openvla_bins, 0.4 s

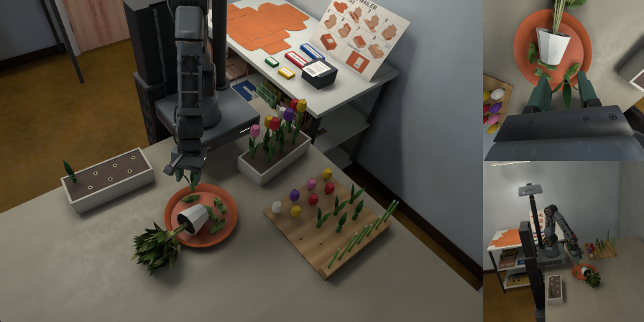R -166 52 1080, -11 80 58, -96 -24 15, 45. Base. Camera 1058, 5 -64 -77

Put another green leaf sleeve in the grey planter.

52 115 131 128 125 124 118 128 128 128
